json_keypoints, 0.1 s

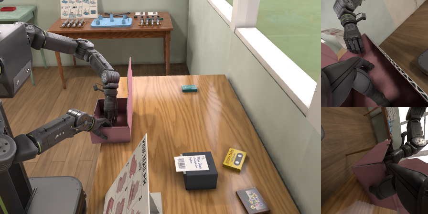R 460 -124 816, 50 0 -87, 0 100 0, 4, tips 14 34 102, 17 50 104, 3 51 103, -10 52 101, -24 52 92. L 454 34 794, 1 -2 -100, -1 100 -2, 81, tips 13 11 103, 18 -88 105, 4 -89 105, -10 -90 102, -23 -88 85. Base. Camera 665 -1098 1567, 3 85 -53, 100 -4 -1
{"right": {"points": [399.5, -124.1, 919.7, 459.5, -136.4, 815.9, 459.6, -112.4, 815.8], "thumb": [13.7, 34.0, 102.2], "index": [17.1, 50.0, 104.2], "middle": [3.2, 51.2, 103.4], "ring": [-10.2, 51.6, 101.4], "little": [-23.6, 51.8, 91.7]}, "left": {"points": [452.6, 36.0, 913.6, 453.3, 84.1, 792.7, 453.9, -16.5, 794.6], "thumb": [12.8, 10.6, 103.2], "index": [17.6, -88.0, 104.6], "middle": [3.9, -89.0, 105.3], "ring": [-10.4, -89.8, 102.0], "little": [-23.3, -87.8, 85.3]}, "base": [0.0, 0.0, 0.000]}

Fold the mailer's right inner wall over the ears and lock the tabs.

{"right": {"points": [399.3, -122.2, 922.0, 459.4, -132.3, 818.2, 459.5, -112.3, 818.2], "thumb": [17.7, 66.0, 81.2], "index": [17.1, 32.0, 96.2], "middle": [4.2, 45.2, 101.4], "ring": [-10.2, 47.6, 100.4], "little": [-23.6, 49.2, 91.7]}, "left": {"points": [453.5, 34.2, 906.1, 453.3, 86.0, 786.7, 454.3, -14.6, 785.5], "thumb": [12.8, 11.2, 103.3], "index": [17.7, -89.5, 104.5], "middle": [1.0, -86.0, 107.2], "ring": [-10.4, -90.0, 101.9], "little": [-23.2, -87.9, 85.3]}, "base": [0.0, 0.2, 0.001]}
